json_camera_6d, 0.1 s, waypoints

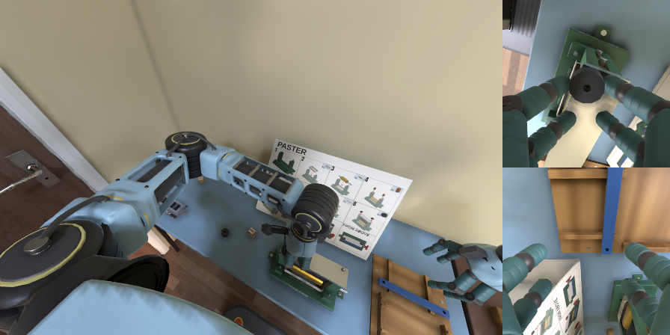R 477 263 434, -21 60 77, -48 63 -62, 66, tips 19 -41 131, 19 41 131, -19 41 131, -19 -41 131. L 114 227 462, 0 70 71, 14 -71 70, 25, tips 19 21 131, 19 -20 131, -19 -17 131, -19 17 131. Base. Camera 635, 0 -71 -71
{"right": {"position": [0.477, 0.263, 0.434], "rotation": [0.852, 0.499, -0.156, -0.479, 0.625, -0.616], "gripper": 0.066, "thumb": [0.019, -0.041, 0.131], "index": [0.019, 0.041, 0.131], "middle": [-0.019, 0.041, 0.131], "ring": [-0.019, -0.041, 0.131]}, "left": {"position": [0.114, 0.227, 0.462], "rotation": [-0.990, -0.098, 0.099, 0.139, -0.705, 0.695], "gripper": 0.025, "thumb": [0.019, 0.021, 0.131], "index": [0.019, -0.020, 0.131], "middle": [-0.019, -0.017, 0.131], "ring": [-0.019, 0.017, 0.131]}, "base": [0.000, 0.000, 0.000]}

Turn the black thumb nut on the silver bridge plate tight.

{"right": {"position": [0.477, 0.263, 0.434], "rotation": [0.848, 0.505, -0.160, -0.485, 0.619, -0.617], "gripper": 0.066, "thumb": [0.019, -0.041, 0.131], "index": [0.019, 0.041, 0.131], "middle": [-0.019, 0.041, 0.131], "ring": [-0.019, -0.041, 0.131]}, "left": {"position": [0.108, 0.236, 0.454], "rotation": [-0.669, -0.527, 0.524, 0.743, -0.478, 0.469], "gripper": 0.007, "thumb": [0.019, 0.003, 0.124], "index": [0.019, 0.004, 0.121], "middle": [-0.019, 0.002, 0.122], "ring": [-0.019, -0.003, 0.122]}, "base": [0.000, 0.000, 0.000]}
